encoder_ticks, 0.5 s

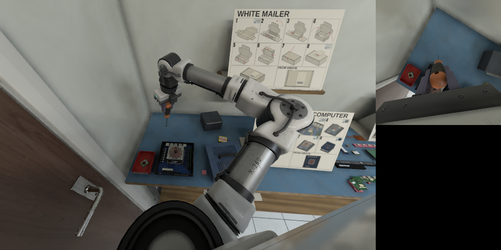R joints 68 107 -78 107 -76 80 18, 745 -66 249, 26 11 -96, 41 -91 0, 31. Torso joints 676. Base. Head -16 45. Camera 248 -23 621, 68 -20 -71, -28 -96 0
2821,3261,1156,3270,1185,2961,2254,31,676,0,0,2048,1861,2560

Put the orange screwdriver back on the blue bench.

2737,3246,998,3271,864,2790,2735,26,676,0,0,2048,1862,2560
